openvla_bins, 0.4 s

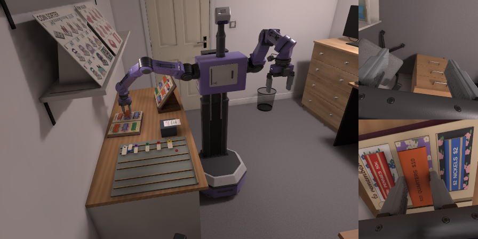R -412 -59 1780, 8 86 51, 99 -10 2, 39. L 496 -154 1120, 8 86 50, 99 -13 7, 94. Base. Camera 884, -8 -86 -51

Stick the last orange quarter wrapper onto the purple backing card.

129 136 137 128 128 128 99 128 128 128 128 128 128 255 128 128 128
